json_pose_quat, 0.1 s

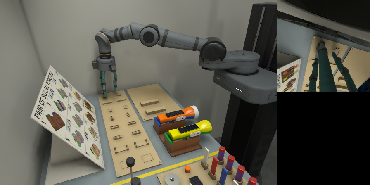R 676 -302 842, 8 0 -100, -52 -86 -4, 65. Base. Camera 768 640 1324, -25 -84 -48, -95 31 -6
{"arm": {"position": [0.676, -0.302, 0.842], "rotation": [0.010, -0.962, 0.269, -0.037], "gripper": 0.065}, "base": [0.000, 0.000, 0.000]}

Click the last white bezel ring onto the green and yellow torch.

{"arm": {"position": [0.672, -0.296, 0.853], "gripper": 0.055}}
